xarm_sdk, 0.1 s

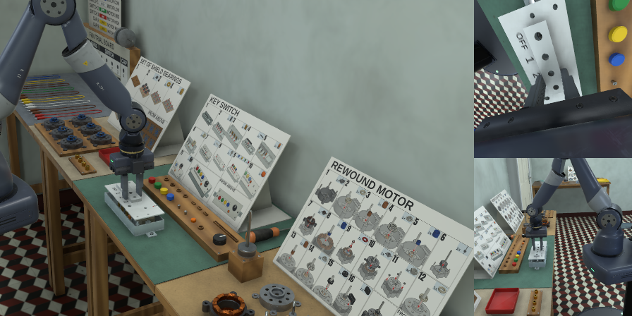R 382 -196 65, 0 0 -100, 96 -26 0, 30. Base. Camera -453 -1259 747, 71 59 -38, 66 -75 8
arm.set_servo_cartesian([381.9, -195.8, 65.2, 179.9, 0.0, 74.8])
arm.set_gripper_position(229)
base.move(0.0, 0.0, 0.0)

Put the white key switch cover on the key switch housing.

arm.set_servo_cartesian([381.7, -195.7, 62.7, 180.0, 0.0, 74.8])
arm.set_gripper_position(159)
base.move(-0.2, -0.2, 0.0)
